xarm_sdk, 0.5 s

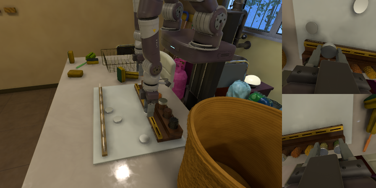R 283 -83 164, 0 1 -100, 0 -100 -1, 59. L 321 254 118, 1 0 -100, 0 -100 0, 47. Base. Camera 512 809 582, -22 -81 -54, -97 24 3
right.set_servo_cartesian([282.9, -83.5, 164.0, -179.4, 0.2, 0.2])
right.set_gripper_position(533)
left.set_servo_cartesian([320.7, 254.5, 117.6, -179.8, -0.5, 0.0])
left.set_gripper_position(427)
base.move(0.0, 0.0, 0.0)

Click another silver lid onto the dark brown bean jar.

right.set_servo_cartesian([371.6, -133.7, 174.6, -179.8, 0.1, 0.1])
left.set_servo_cartesian([224.8, 248.9, 131.9, -179.8, -0.1, 0.1])
left.set_gripper_position(342)
base.move(-0.1, 0.0, 0.0)
